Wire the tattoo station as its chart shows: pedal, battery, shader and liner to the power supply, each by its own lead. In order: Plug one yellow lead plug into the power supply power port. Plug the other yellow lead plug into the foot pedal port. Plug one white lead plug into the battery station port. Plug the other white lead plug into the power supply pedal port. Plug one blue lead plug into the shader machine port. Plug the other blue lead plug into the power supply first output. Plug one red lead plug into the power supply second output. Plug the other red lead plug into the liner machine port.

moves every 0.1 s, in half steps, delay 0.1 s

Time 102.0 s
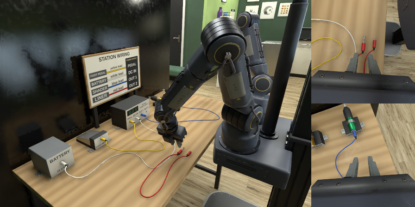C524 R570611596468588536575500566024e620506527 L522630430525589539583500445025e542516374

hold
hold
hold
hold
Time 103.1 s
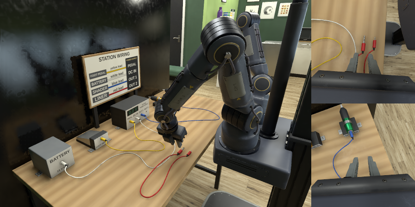C524 R571611597469588536575500566024e621506528 L522630430525589539583500445025e542516374

L514538516
L517556523500504500500
R502498499 L520562526
L517550523
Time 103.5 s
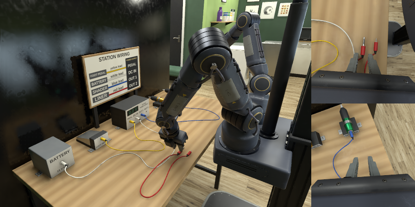C524 R571611597469588536575500566024e621506528 L524639433527589538582500443025e534521373

L514534516
L507516506
hold
hold
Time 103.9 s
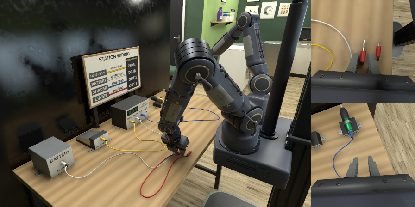C524 R571611597469588536575500566024e621506528 L527646436526589538582500443025e525527375

L502498499500500500476
hold
hold
hold
hold
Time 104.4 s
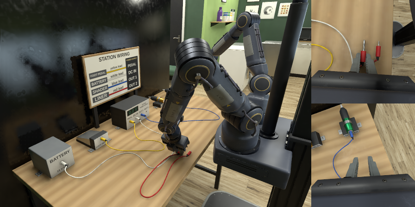C524 R571611597469588536575500566024e621506528 L527646436527589538582500443013e525527375

hold
L502496499
L498484496
L497470493
L495456489
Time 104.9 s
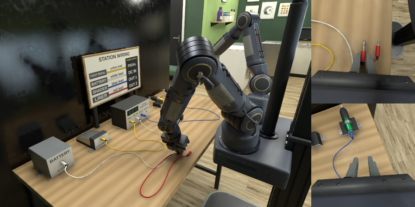C524 R571611597469588536575500566024e621506528 L526644436527589538582500443013e526526374

L494448487
L495458489
L497472493
L498486496
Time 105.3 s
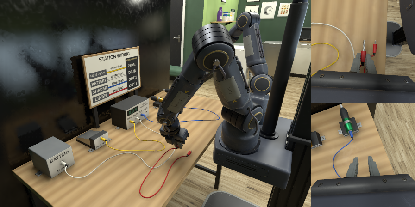C524 R572611597469588536575500566024e621506528 L525634433526589538582500443013e536519374

L502494499
hold
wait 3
L500500500
L499500498
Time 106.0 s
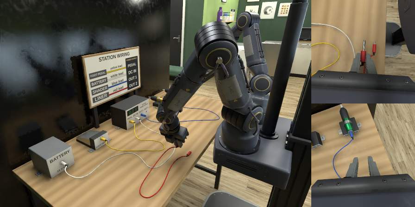C524 R571611597469588536575500566024e621506528 L525633433527589538582500443013e537518374

hold
hold
hold
L496492517500490500500
L491484539500478500500
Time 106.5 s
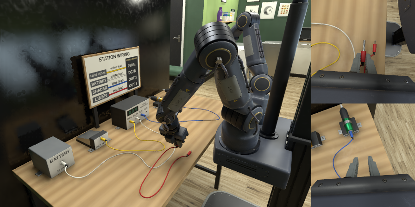C524 R571611597469588536575500566024e621506528 L524633433527589538582500443013e537518374

L485476566500466500500
L479470586500454500500
L475472596501448502500
L473478597501446502500
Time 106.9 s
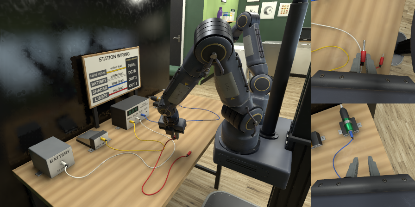C524 R571611597469588536575500566024e621506528 L521629447517589542594499465013e537515380

L475486592500450500500e477494558
L476492585500452500500e476496565
L477496578503456501500e486490578
L480498574503458501500e497484593
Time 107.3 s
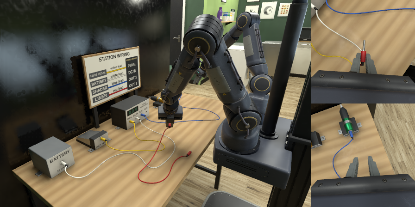C524 R571611597469588536575500566024e621506528 L515626467500589545600500502013e533513393

L481498572500458500500e509482601
L481498572500458500500e522482610
L481498572500458500500e534486616
L481498572500458500500e543492617
